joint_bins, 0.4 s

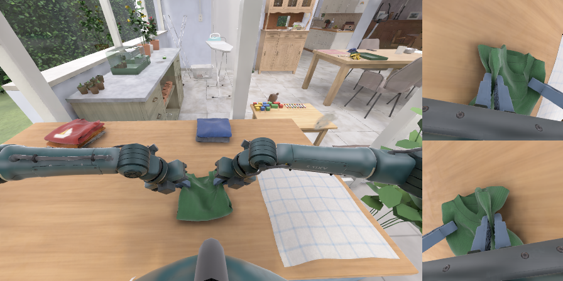R joints 76 39 -91 116 -114 56 -100, 428 -26 871, 23 45 -86, 7 -89 -45, 8. L joints 86 49 -103 124 63 -50 91, 417 86 872, 30 -41 -86, 6 -89 44, 7. Torso joints 366. Base. Head 0 39. Camera 115 0 1305, 78 0 -63, 0 -100 0

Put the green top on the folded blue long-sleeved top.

135 134 136 130 139 128 124 18 141 132 130 128 144 132 121 16 127 128 128 128 128 128
